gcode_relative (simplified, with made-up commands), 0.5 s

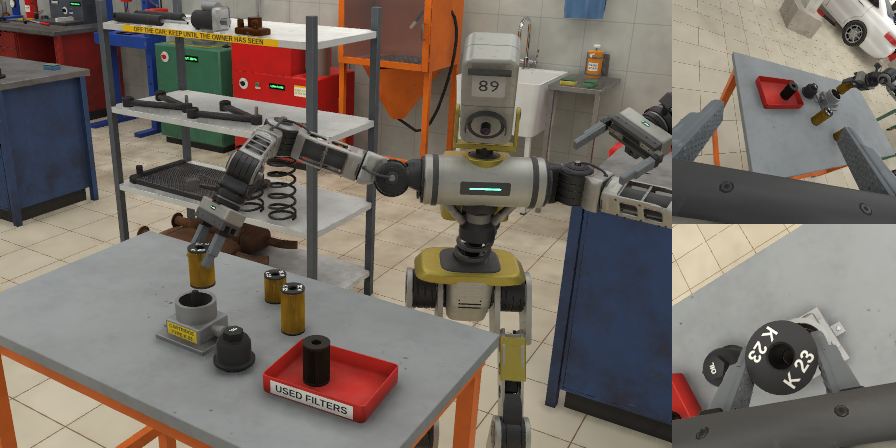R 405 -620 190, 38 -40 -84, -74 -68 -1, 52. L 407 172 428, 43 -81 -41, -75 -57 34, 110. Base. Camera 1784 -239 815, -93 -6 -36, -7 100 1

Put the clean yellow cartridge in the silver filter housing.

T1 G91 G1 X-1.1 Y-12.3 Z-3.9 A0.0 B0.0 C-1.4 S41.7
